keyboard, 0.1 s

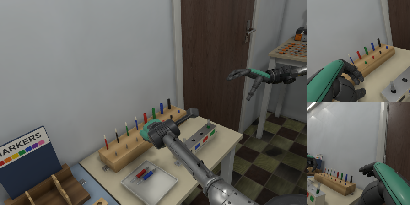R 327 469 855, -78 53 -34, -62 -70 35, 96, tips 15 -12 123, 21 106 124, 4 106 125, -13 107 122, -28 104 102. L -18 499 586, 15 93 33, 49 22 -84, 14, tips 15 -33 125, 24 -61 125, 7 -61 126, -10 -40 66, -21 -40 59. Base. Camera 610, -5 51 86, 100 10 0

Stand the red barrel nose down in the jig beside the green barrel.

L> a21 f10 s14 k4 q3 j1
